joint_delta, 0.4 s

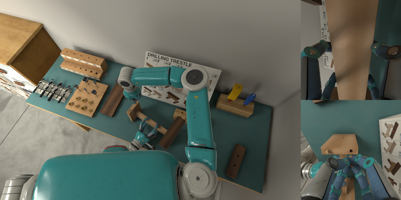R joints 94 30 -89 89 -82 75 -20, 446 -43 193, 0 0 -100, 11 -99 0, 1, tips 0 -6 123, 7 0 123, 0 9 123, -7 0 123. L joints -1 -1 -59 87 -101 -20 145, 340 -128 72, 77 -64 1, -44 -54 -71, 78, tips 0 48 123, 44 0 123, 0 -43 122, -49 0 122. Torso joints 569. Base. Camera 28 -166 1025, 44 4 -90, -4 -100 -7

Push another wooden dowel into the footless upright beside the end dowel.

R493494496495493494500499t500519487i470503474m501468473r528503477 L498499501502502502498485t500456485i440496463m506557461r556496471 B500500500
